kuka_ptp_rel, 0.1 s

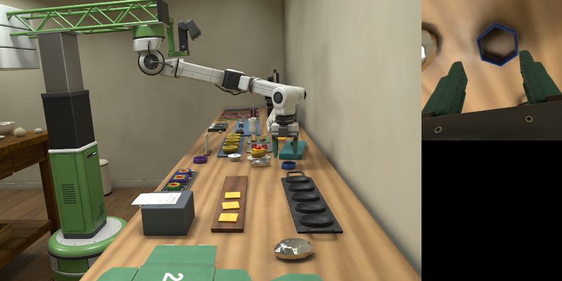R joints -16 74 93 61 -77 -80 59, 885 -189 58, 0 0 -100, 96 -27 0, 64. Torso joints 498. Base. Camera 772 -1486 386, -13 97 -20, 99 12 -6

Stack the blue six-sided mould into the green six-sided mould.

PTP_REL {A1 0.35, A2 -0.24, A3 -0.23, A4 -1.61, A5 -0.13, A6 0.12, A7 1.61}
